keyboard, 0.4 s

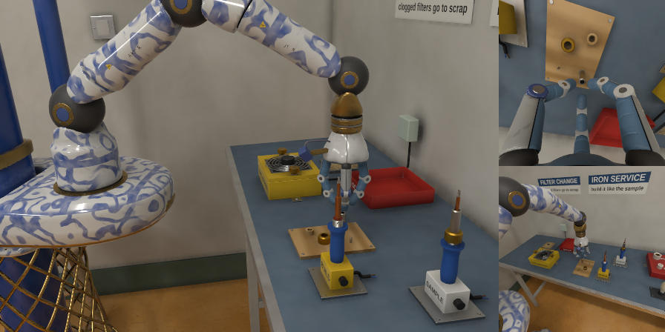R 174 397 828, -1 100 0, 15 1 99, 22, tips 0 -19 146, 16 9 146, -17 10 147. Base. Camera 474, -2 35 94, 100 5 0

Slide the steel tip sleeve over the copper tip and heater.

> d1 f4
